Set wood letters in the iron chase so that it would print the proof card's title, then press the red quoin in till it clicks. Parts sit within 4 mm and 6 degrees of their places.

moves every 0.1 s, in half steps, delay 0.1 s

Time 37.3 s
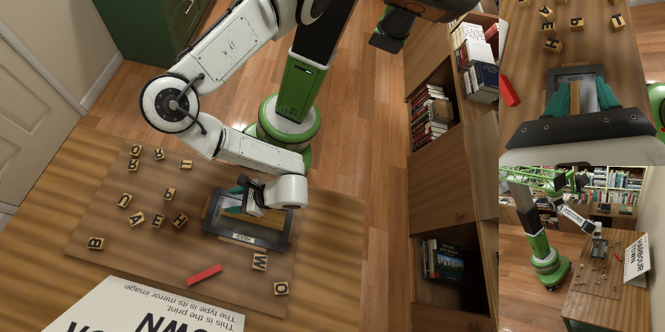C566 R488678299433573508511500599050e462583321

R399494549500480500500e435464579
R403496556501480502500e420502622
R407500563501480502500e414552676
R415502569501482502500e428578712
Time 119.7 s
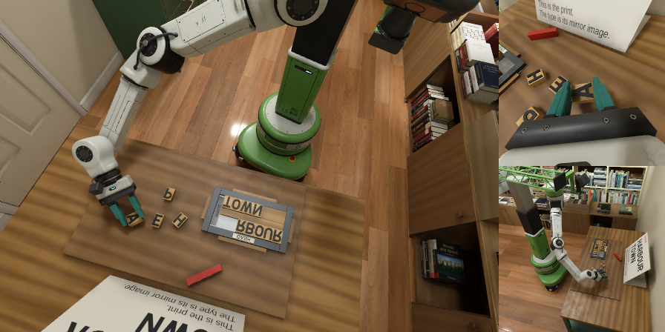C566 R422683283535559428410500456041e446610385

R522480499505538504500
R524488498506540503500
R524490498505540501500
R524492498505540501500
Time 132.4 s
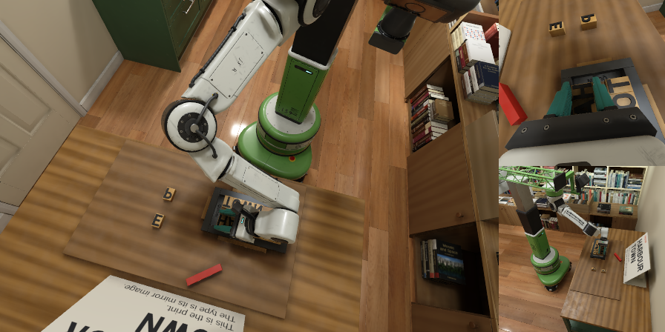C566 R486689284426565519526500597041e474599314

hold
hold
hold
hold
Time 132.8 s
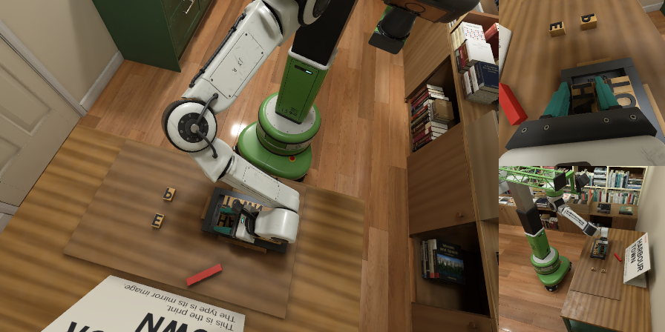C566 R486689285426565519526500597050e474599314

hold
R500488500
R500468500e490474499
R499452487500496500500e492462493
R501446462500492500500e501460486
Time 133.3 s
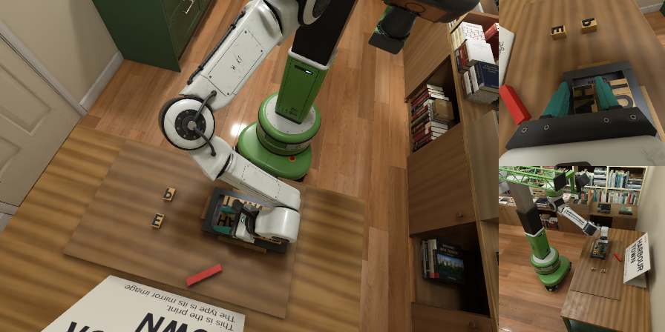C566 R485685284426565519525500597050e473597314

R503456436501484502500e515466478
R503470420501474502500e525472472
R502484418501468502500e524480477
R499492427501464502500e520482482
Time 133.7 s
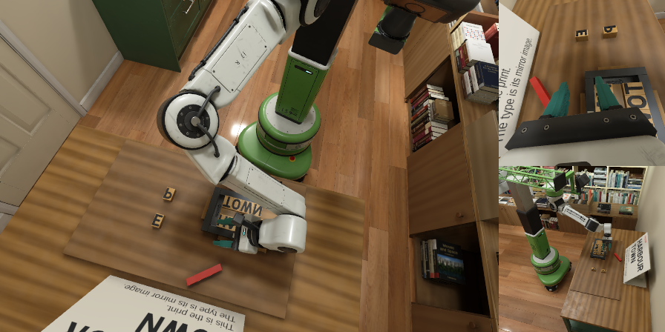C566 R486677269424564506508500600050e477588309

R499500438500464500500e512486489
R499502445498464501500e508486491
R496504449498464501500e501492497
R495506452500464500500e489508509
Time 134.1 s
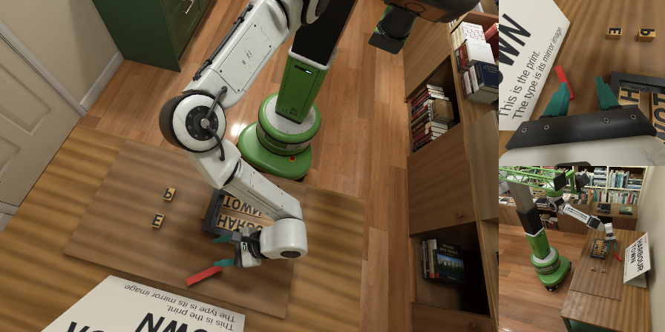C566 R486677256424563487483500598050e479586307

R491512457500464500500e480522518
R487518457500466500500e480528521
R487518466498474501500e483522519
Re489516513
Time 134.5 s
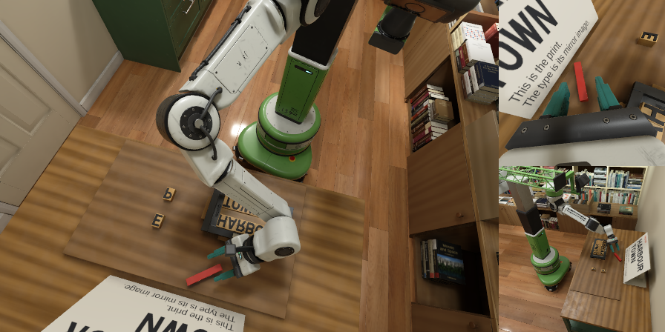C566 R483680248429563470461499592050e475590310

hold
hold
hold
R480512493500500500484e490524515
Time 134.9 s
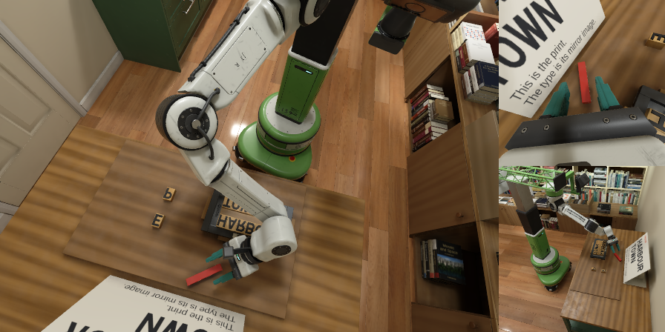C566 R483681247429563468459500591050e475591311

R462526485e483548531
R456532484500502500500e487556533
R465528488e493546527
R476524491e497540523
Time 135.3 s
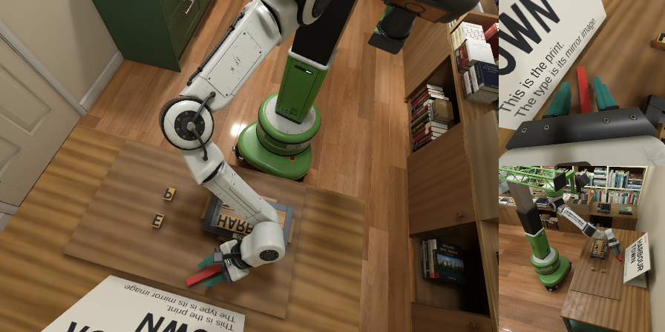C566 R476686244429563469460500592035e473601317

R485522495e500532516
R495514499e501518509
hold
hold
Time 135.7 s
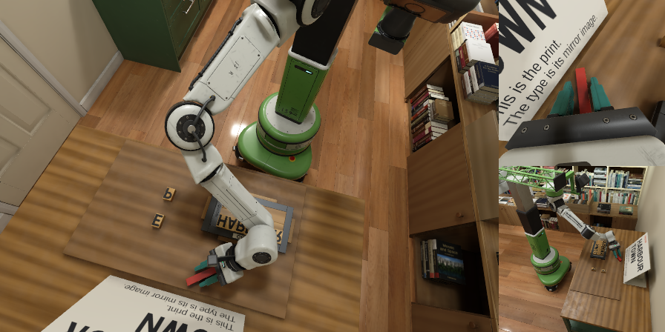C566 R474690243429563469460500592034e473606319

hold
R501500502500500500466
hold
hold
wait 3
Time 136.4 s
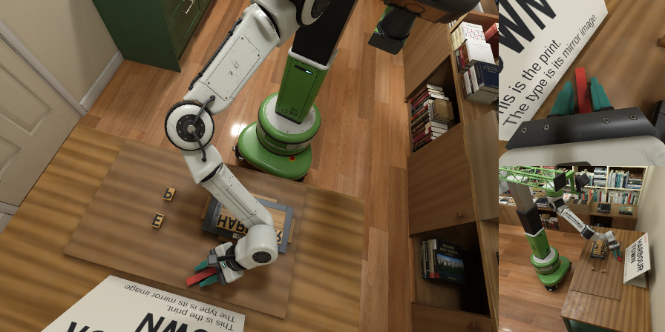C566 R474690244429563469460500592025e473606319

hold
hold
R500486500
R500464500e485498513
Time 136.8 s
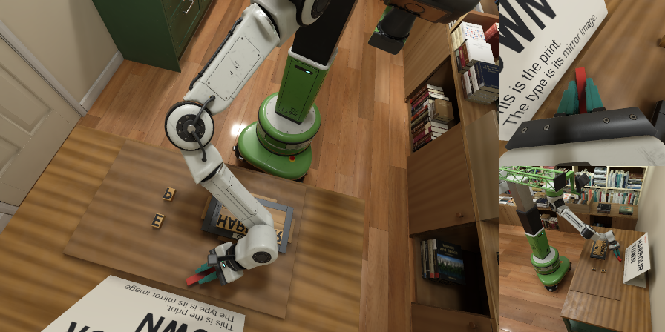C566 R474690244429563469460500592019e472605319

R495446503501496497500e468492528
R484440509502486496500e451470535
R481446520501476495500e438454545
R489466541501468495500e433454557
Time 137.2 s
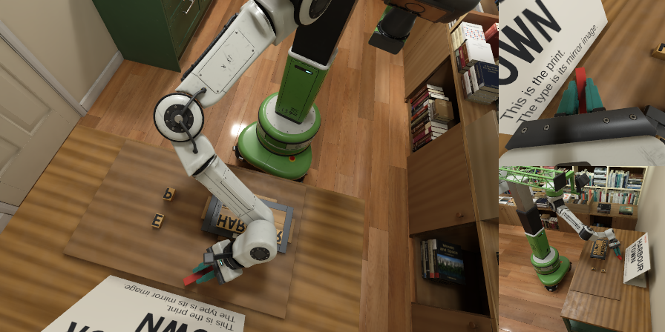C566 R472679245432565465454500589019e463600326

R502486559502462496500e436474574
R509496568503460498500e442498588
R514500573502460496500e449508596
R519504577502462496500e455516606
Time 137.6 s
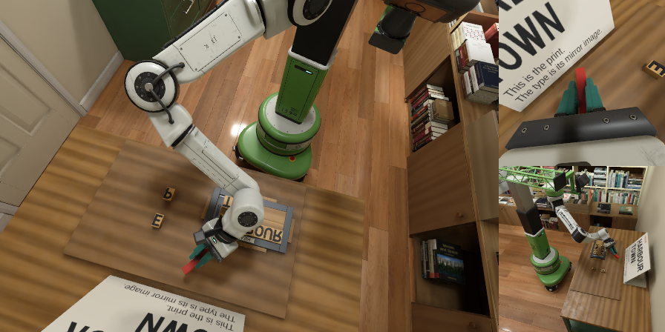C566 R472676255444567452435500576019e453597338

R521504578503462498500e463524613
R524506578503460498500e471528623
R525506580502460499500e477516617
R527510584502460499500e483508616
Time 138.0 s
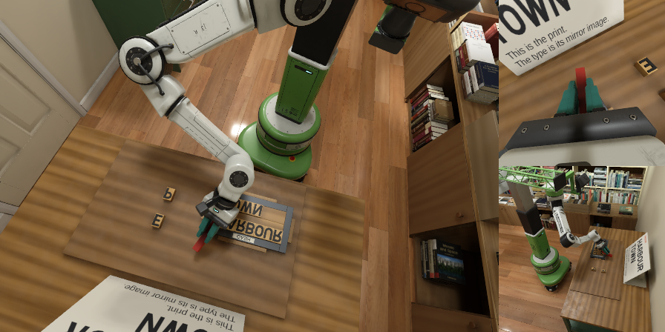C566 R477677273463569438414500551019e444602367

R527514579502462499500e489502605
R523520572503466498500e497504596
R517518550502476499500e505512578
R508510523e506512543
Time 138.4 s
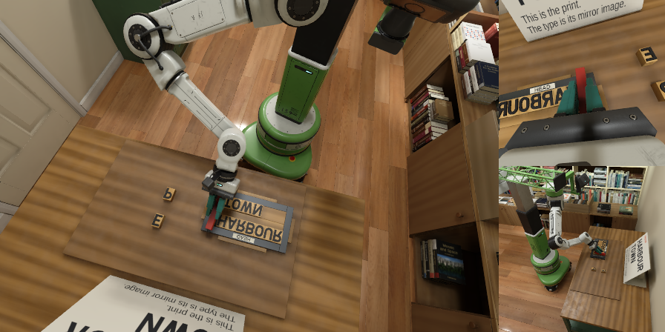C566 R482680289480571432404500528019e443603387

R501502506e502504512
Re498498501
hold
R500502500
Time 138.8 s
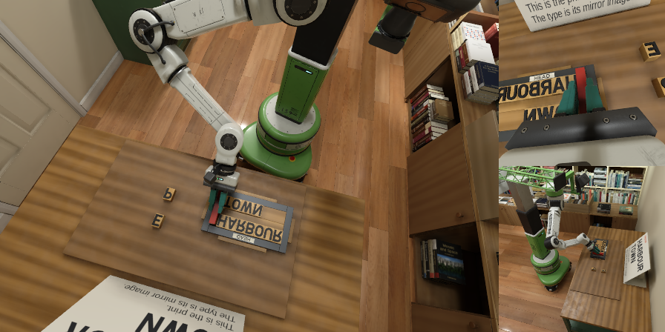C566 R483681291482570431403500526019e444604389

R500512500502500499500e504510502
R500522500e508520507
R500522500502500499500e510522506
R500516500e507516505
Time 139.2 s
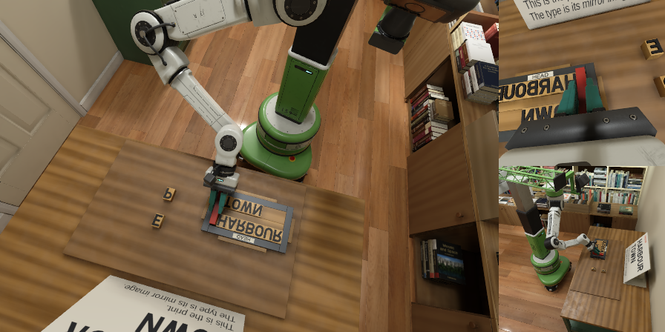C566 R483684291482571432403500526019e445607390

R495508496e504508502
R492504493e503506501
R496504498494500501500e512522521
R498508501489500504500e528546544
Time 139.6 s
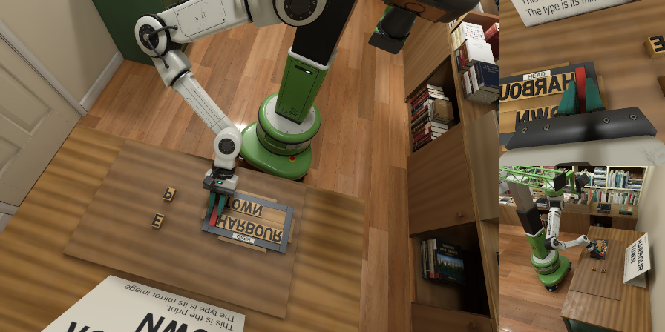C566 R482685290483572432403501525019e446608390

R499512503487500505500e540560558
R502512503489500504500e546562557
R502514503e539548540
R503516501497500502500e526532522
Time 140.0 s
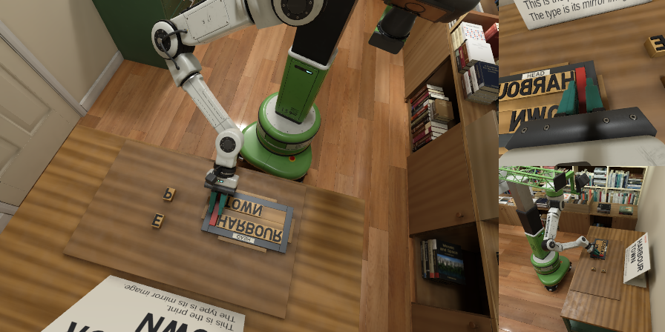C566 R482688291481565426403500525019e455621402

R503516501e519522512
R503520501e516520507
R500520500e510514501
hold
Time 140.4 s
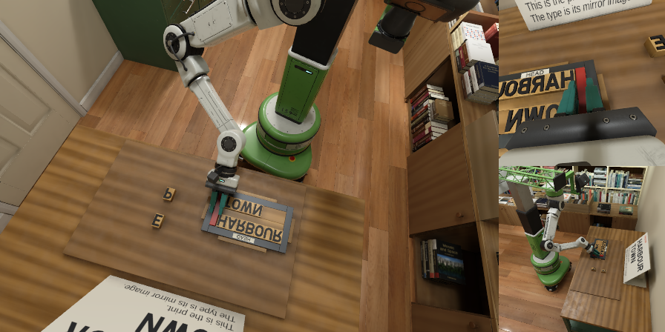C566 R482689291480563425403499525019e458624405

R500508500
R501500502
R503494501
R502492499
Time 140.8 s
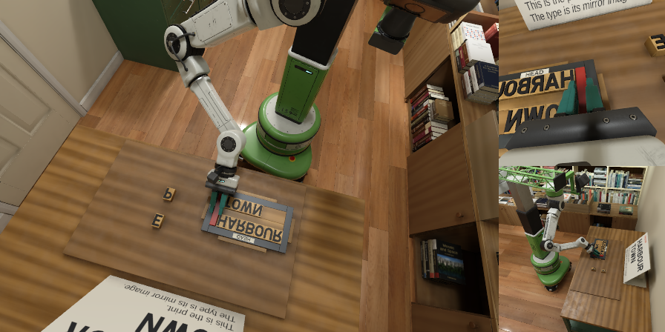C566 R482689291480563425403500525019e457624404

R502490499
hold
hold
R500490500499500498536
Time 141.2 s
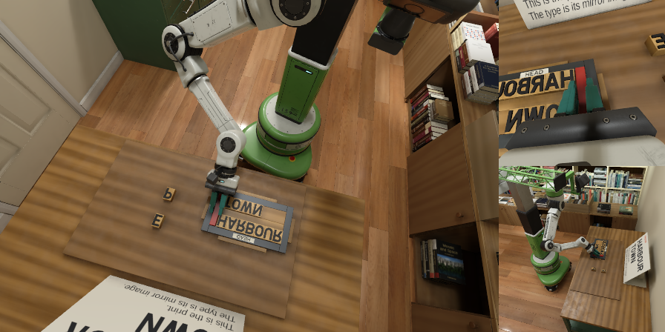C566 R482689291481565426403500525019e456623403

hold
R501490502498500501500
hold
hold
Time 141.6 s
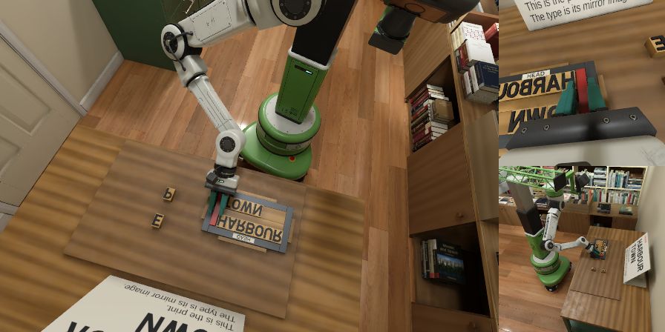C566 R483687291481564426403500525033e456622404

R500504500
hold
hold
R500488500
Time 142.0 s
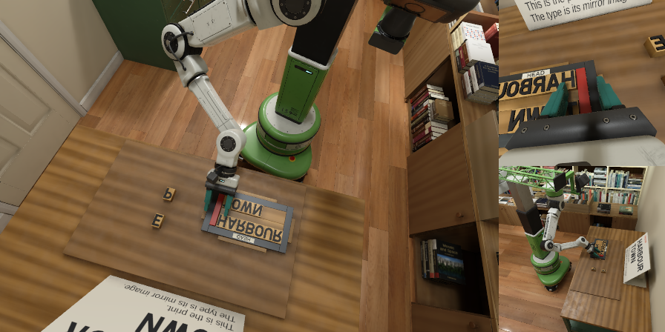C566 R483688291481564426403500525055e456623404

R500470500
R495446503
R488428507e474452510
R476418514
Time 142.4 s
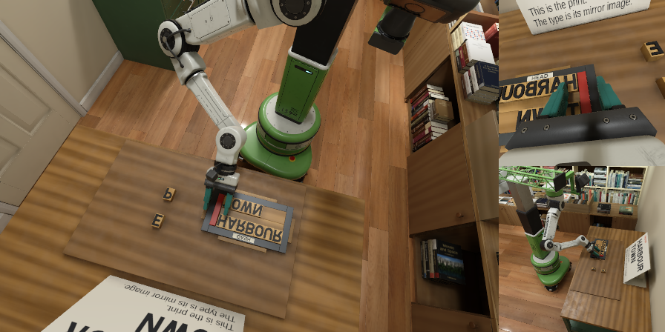C566 R482680291481564426403500525055e452616404

R467418519
R470436517
R484468509
hold
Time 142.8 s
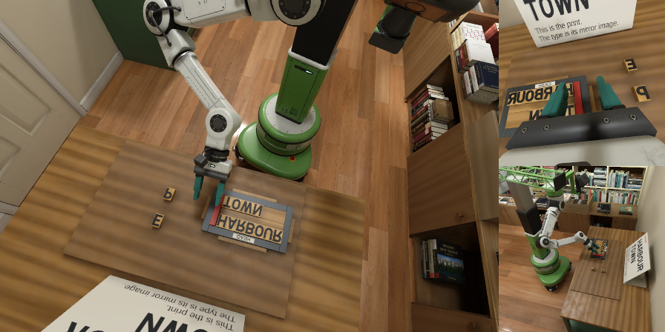C566 R477666294481564426403500525055e448605407

hold
hold
hold
hold
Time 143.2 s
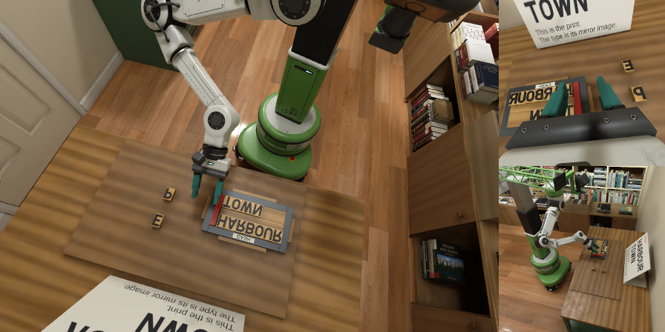C566 R476665294481564426403500525055e448604408

hold
hold
hold
hold
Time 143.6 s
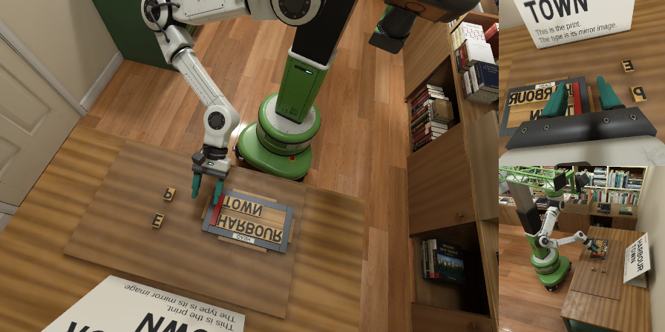C566 R476665294481564426403500525055e448604408

done
